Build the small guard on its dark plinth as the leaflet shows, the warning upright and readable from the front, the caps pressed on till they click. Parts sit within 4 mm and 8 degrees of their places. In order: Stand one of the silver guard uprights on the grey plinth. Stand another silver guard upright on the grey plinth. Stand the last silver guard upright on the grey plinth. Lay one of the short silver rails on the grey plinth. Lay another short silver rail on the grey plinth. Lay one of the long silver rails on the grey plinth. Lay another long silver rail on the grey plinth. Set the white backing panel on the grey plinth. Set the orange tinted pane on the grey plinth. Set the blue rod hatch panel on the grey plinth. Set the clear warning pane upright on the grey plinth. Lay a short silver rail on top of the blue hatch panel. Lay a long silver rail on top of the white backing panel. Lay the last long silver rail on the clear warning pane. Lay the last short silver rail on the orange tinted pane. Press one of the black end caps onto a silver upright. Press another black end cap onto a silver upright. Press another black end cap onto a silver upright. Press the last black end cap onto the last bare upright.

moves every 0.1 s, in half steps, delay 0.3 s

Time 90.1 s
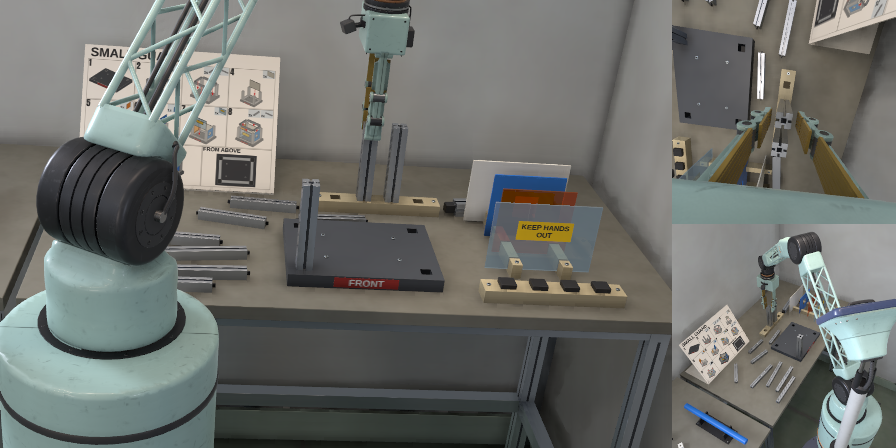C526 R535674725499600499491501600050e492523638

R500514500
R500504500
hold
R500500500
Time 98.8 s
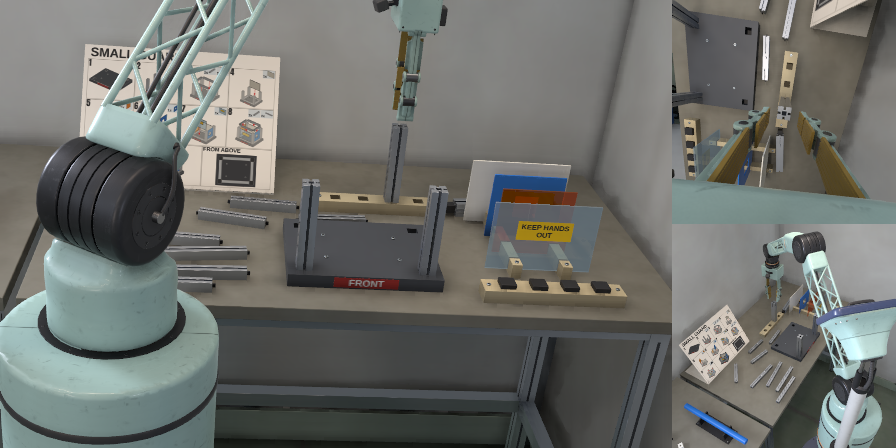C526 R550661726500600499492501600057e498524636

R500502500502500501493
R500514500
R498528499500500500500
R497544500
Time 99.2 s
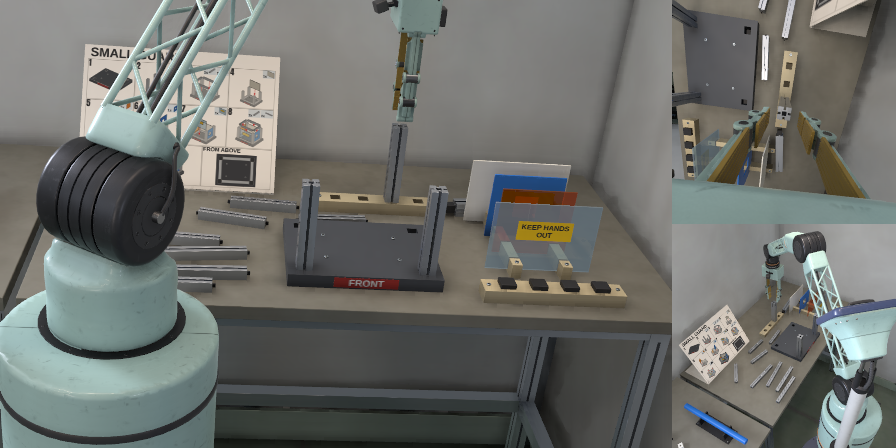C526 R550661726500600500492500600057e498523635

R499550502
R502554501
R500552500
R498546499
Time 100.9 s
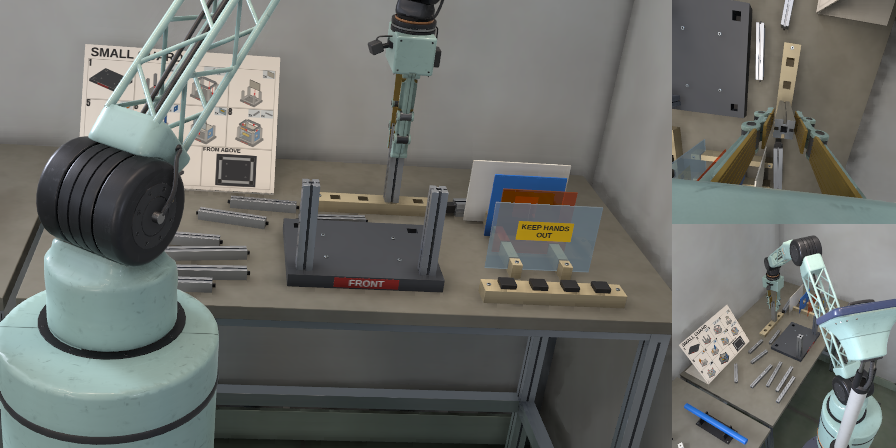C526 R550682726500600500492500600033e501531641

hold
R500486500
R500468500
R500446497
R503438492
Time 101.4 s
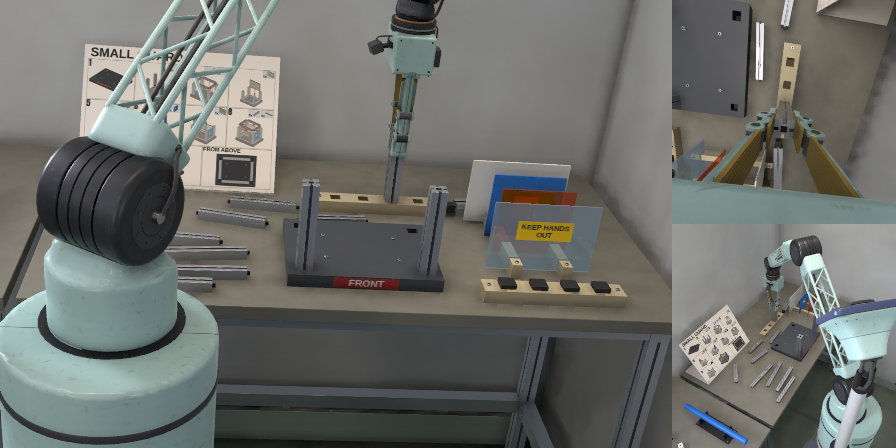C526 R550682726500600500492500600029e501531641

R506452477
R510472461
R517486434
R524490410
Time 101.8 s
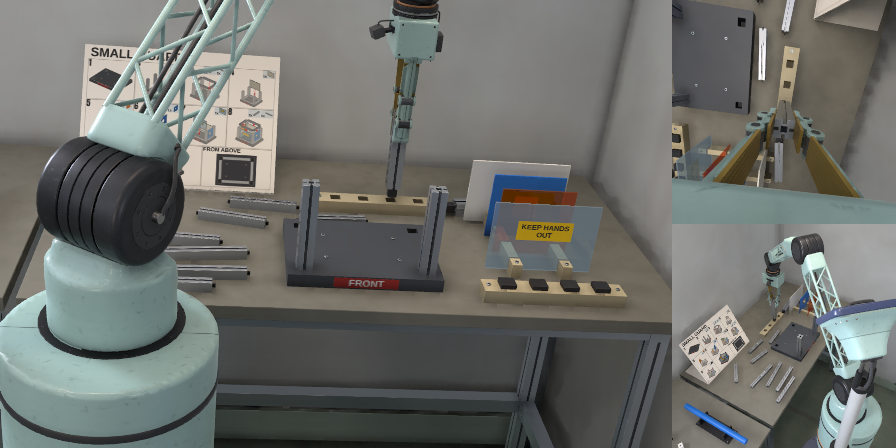C526 R550672726500600500492500600029e499527638

R528494397
R527502399
R521508417
R516510435
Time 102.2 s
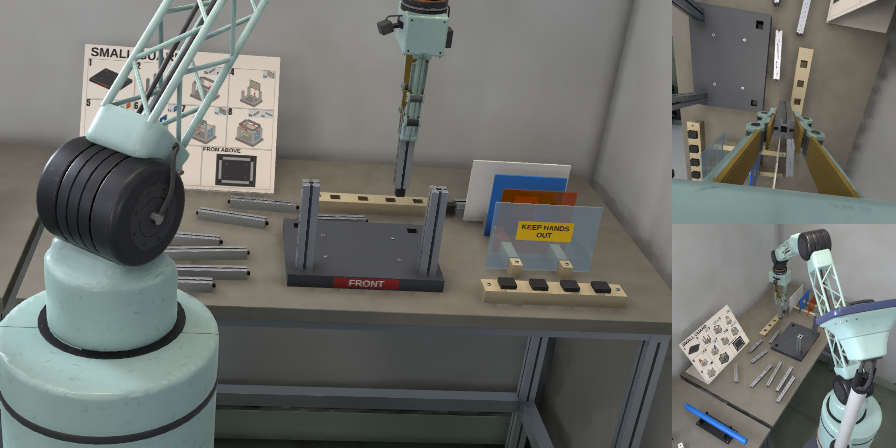C526 R553668712500600501492499600029e500519628

R510518458
R506524477
R503522492
R501514498
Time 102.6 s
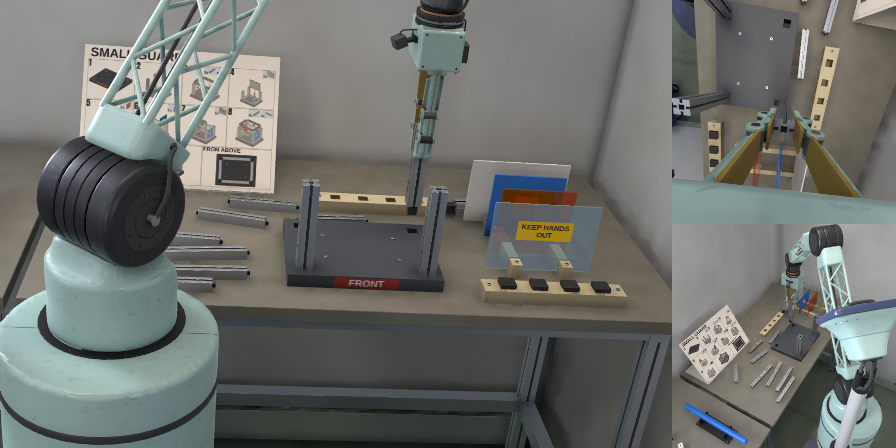C526 R558670694500600502492498600029e503512618

R500506500
hold
hold
hold
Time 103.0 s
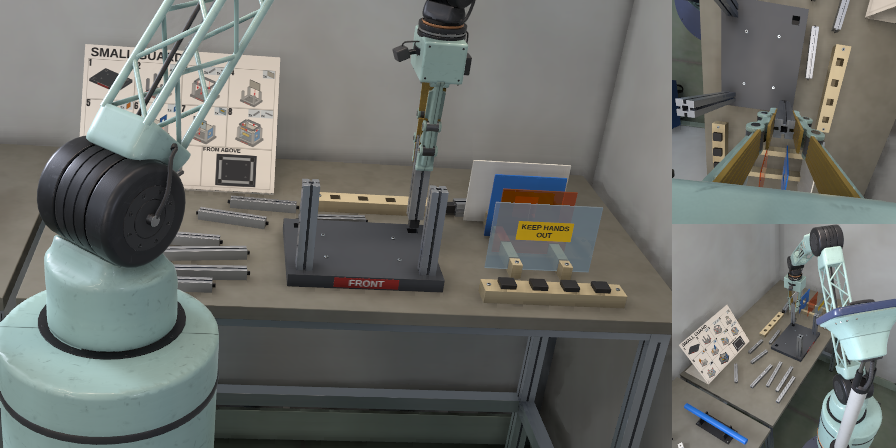C526 R559674691500600500492500600029e504514619

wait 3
R498506499
R498512499
R498516499
R498518499
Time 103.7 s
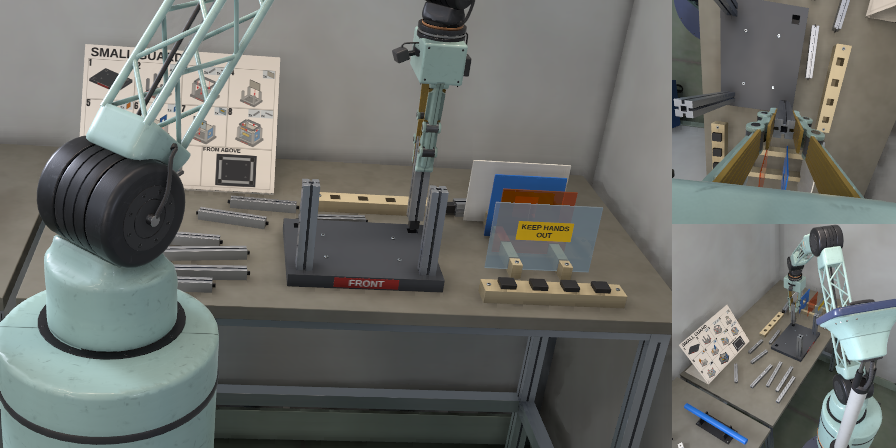C526 R559675691500600500492500600029e504514619

R500520500
R500522500
R500516500
R500510500
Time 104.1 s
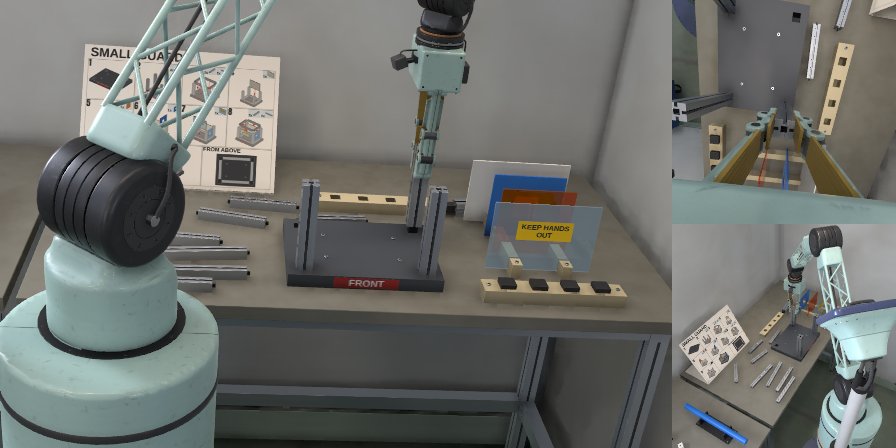C526 R559679691500600500492500600029e505515620

R500504500
hold
hold
R500502500500500500516
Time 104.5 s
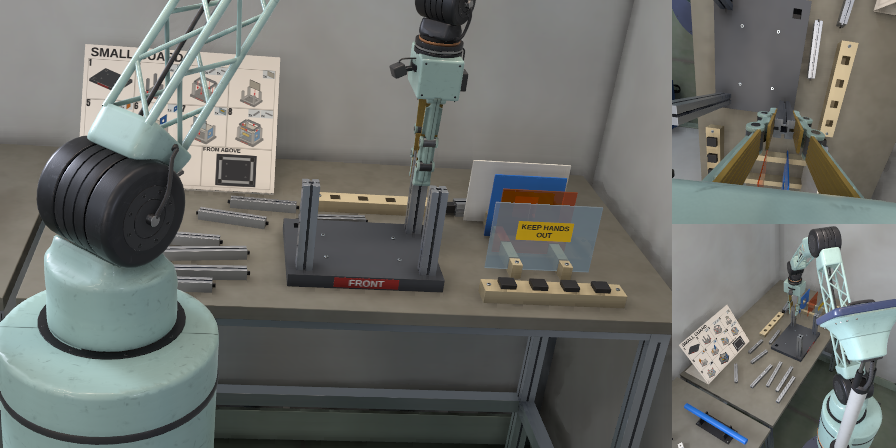C526 R559682691500600500492500600029e506517621

hold
hold
hold
hold
hold
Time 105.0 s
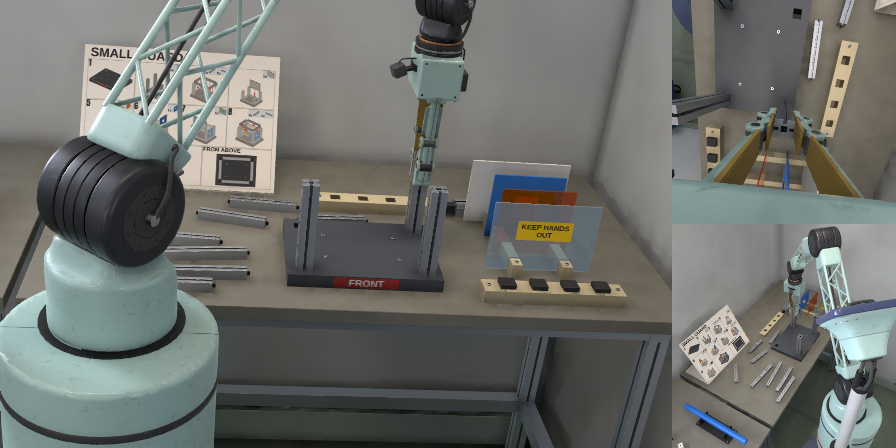C526 R559682691500600500492500600035e507517622

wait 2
R500484500
R500464500
R500438500
R500424500
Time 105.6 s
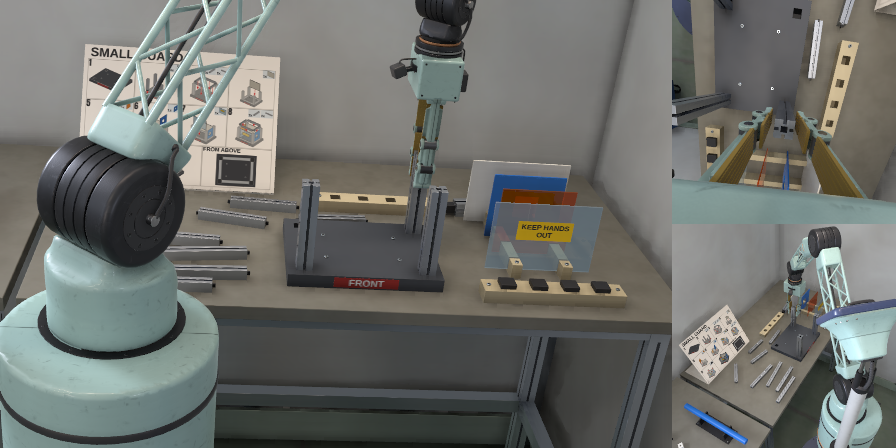C526 R559682691500600500492500600046e507517622

R498430499
R500448500
R500470500
R502482501
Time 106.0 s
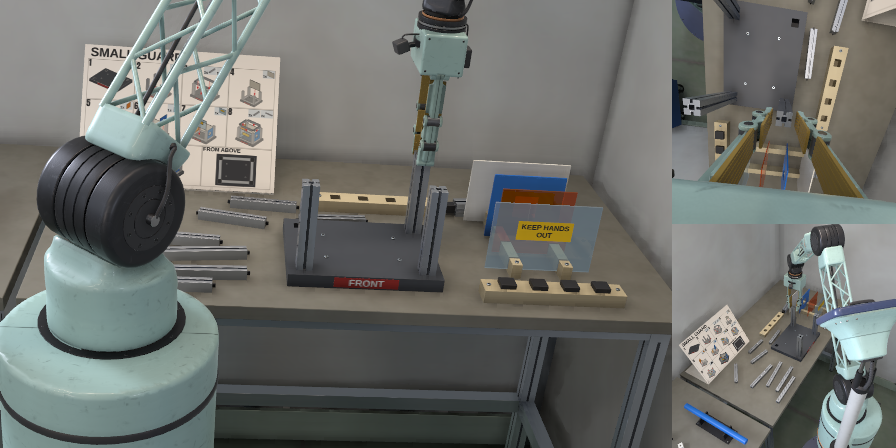C526 R559668691500600500492500600046e503512617

R500492500
hold
hold
B500499500
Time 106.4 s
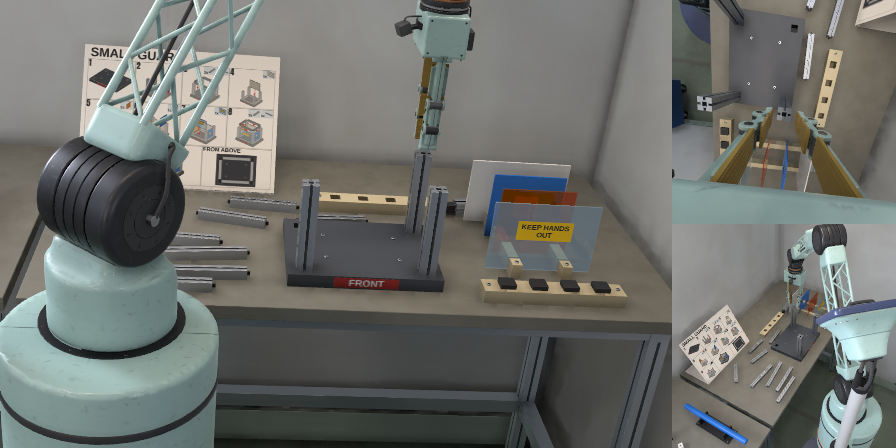C526 R559662691500600500492500600046e501509614

B500493500
B500480500
B500466500
B500455500
B500447500
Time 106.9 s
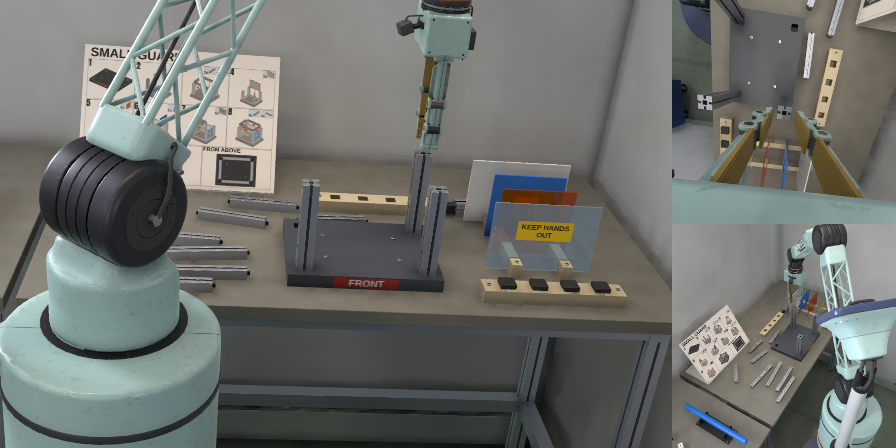C526 R560662691500600500492500600046e502509614

B500444500
B500445500
B500450500
B500458500
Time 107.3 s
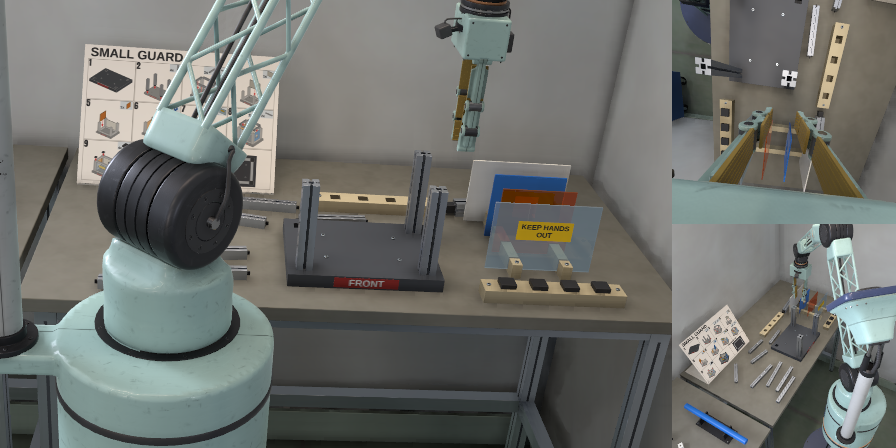C526 R581662692500600500492500600046e519509615

B500470500
B500484500
hold
hold
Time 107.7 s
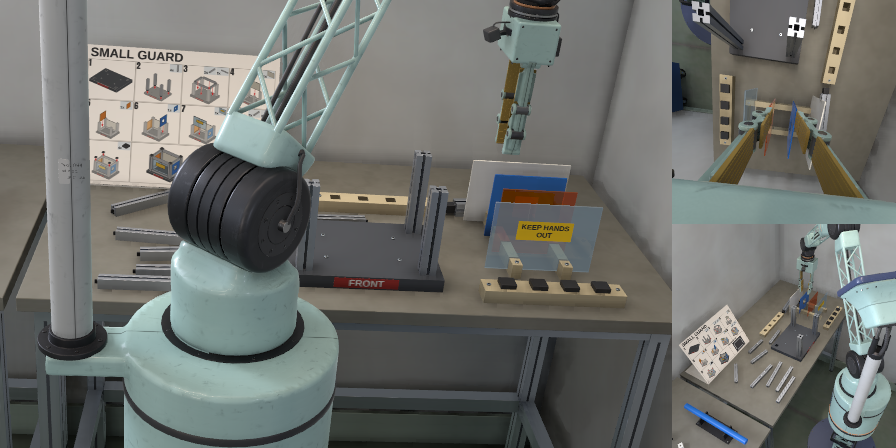C526 R601662694499600500492500600046e542509617

hold
hold
hold
R504502515500498503500
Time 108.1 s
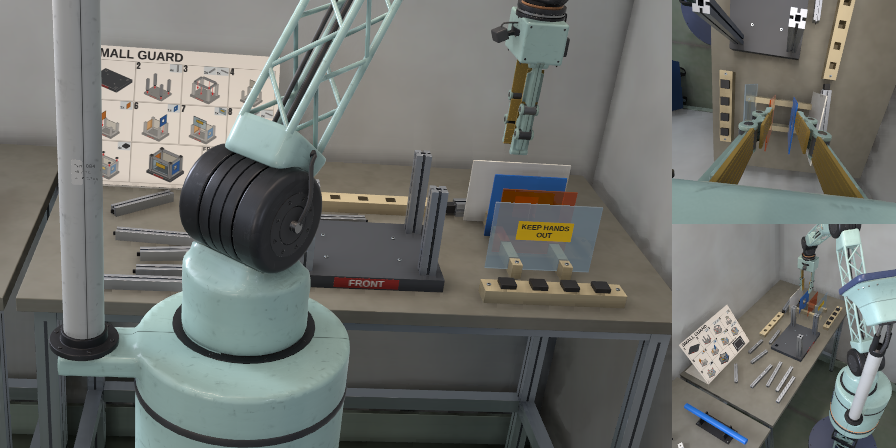C526 R603662694499600500492500600046e546509618

R510506534500498507497
R519514560498496513500
R527518580498494520496
R529524591498492523500
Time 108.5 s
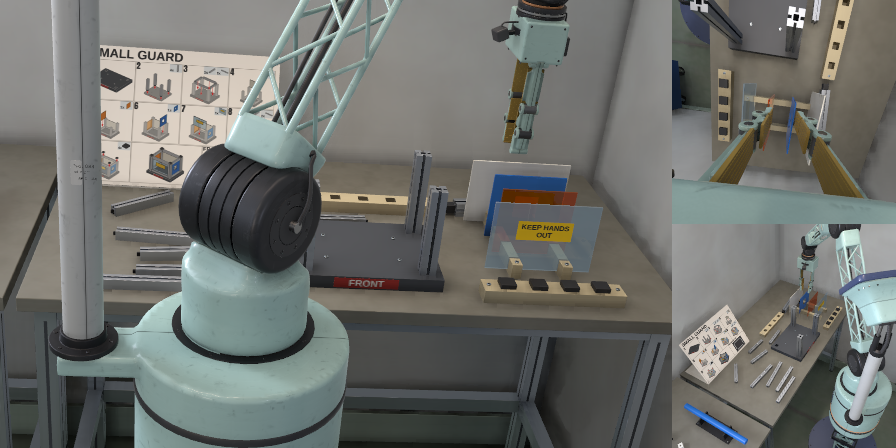C526 R604662697498600500491500600046e546510618

R529528591500492522500
R525528586501494520500
R525532579499496519500
R524536573500496517500
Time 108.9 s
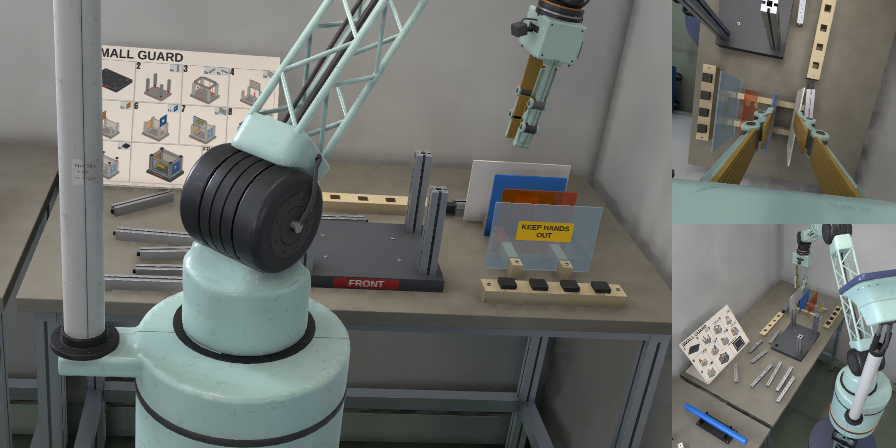C526 R609665714484599497486501599041e557525631

R521536568501496516500
R518532554502496514500
R511528537503498510500
R508532520
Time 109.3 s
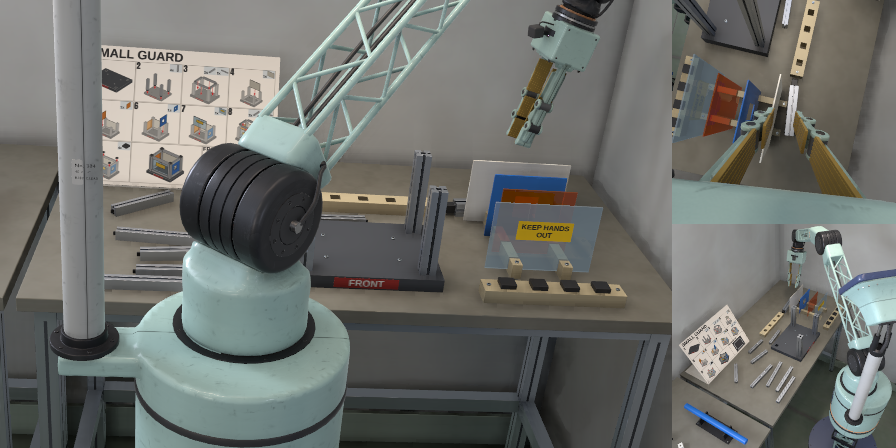C526 R614672730472596493482502598041e569549646

R503546510503500502500
R502568504
R502582501
R500576500
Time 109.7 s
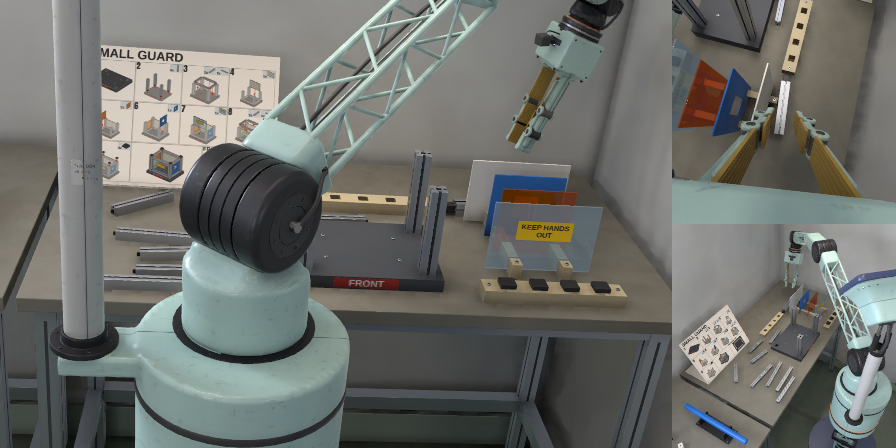C526 R616678738467594492480501598041e575566654

R500562500
R500542500
R500524500
R500514500
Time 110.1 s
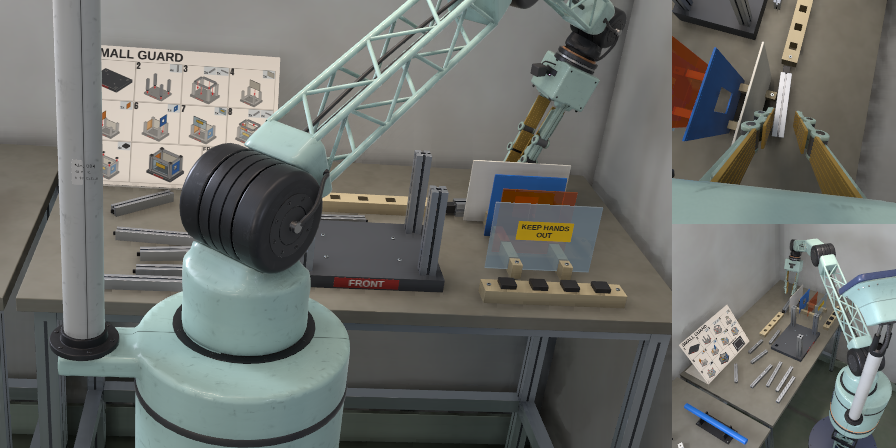C526 R617695738465594492480501598041e577574656

R500506500
hold
hold
R501514496
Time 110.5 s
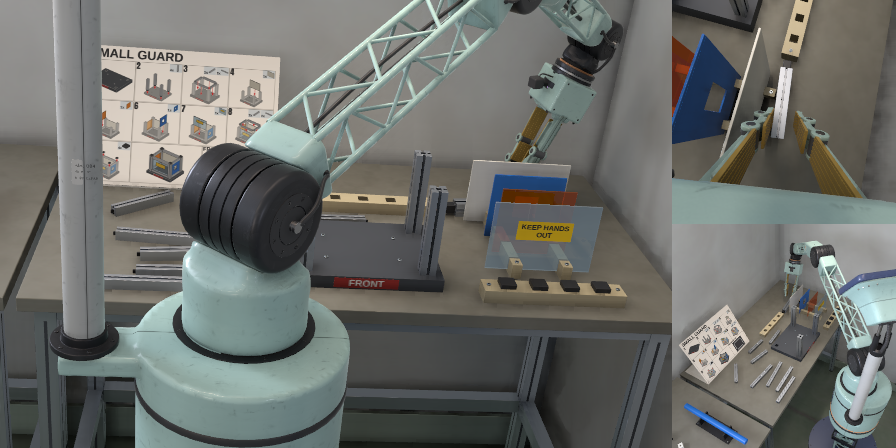C526 R616700738466594493480500598041e578577657

R503530492
R504542491
R503544492
R501542496
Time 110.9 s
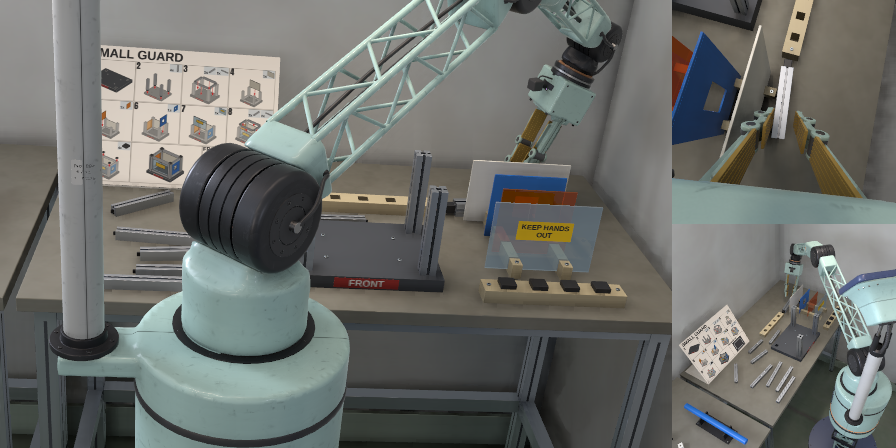C526 R617702737466594493480500598041e578577657

R500538500
R500528500
R500516500
R500506500
